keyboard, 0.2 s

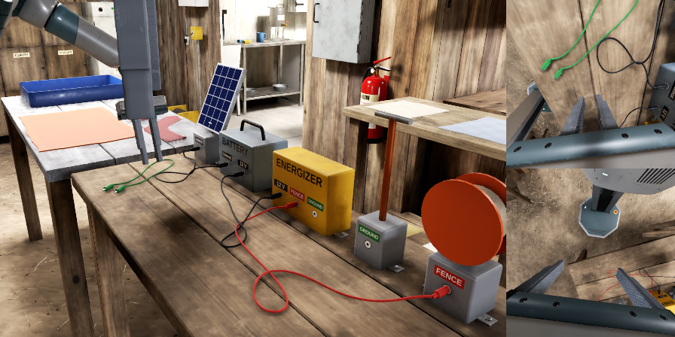R -111 88 467, 0 100 0, -14 0 99, 128. L -278 411 1183, 18 94 -29, 85 0 53, 28. Base. Camera 505, 0 35 94, 100 0 0

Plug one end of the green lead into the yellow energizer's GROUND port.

L> a34 f1 w3 e13
